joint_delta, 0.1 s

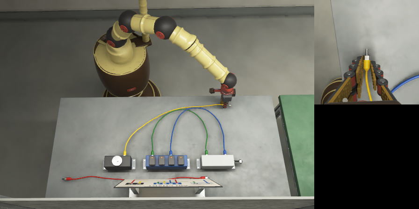R joints -41 30 29 64 4 50 -29, 578 490 23, 5 11 -99, 92 -38 1, 15. Torso joints 139. Base. Camera 1115 -87 1546, -40 12 -91, 33 94 -2

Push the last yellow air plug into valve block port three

R502495500503503502499485 B500500500
